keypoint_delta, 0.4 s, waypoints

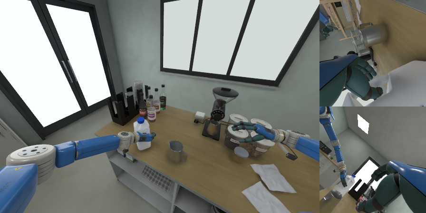R 415 423 400, -75 60 28, -56 -80 21, 72, tips 15 3 124, 21 91 125, 4 90 125. L -82 578 552, 8 50 86, -99 -4 11, 34, tips 15 -22 124, 21 -71 125, 4 -71 125. Base. Head -6 32. Camera 1603, 0 53 85, 100 0 0

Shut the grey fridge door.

R500500500503504499498496501t500500500i500500500m500499500 L499494480503501500495501501t500500500i500500500m500500500 B500500500
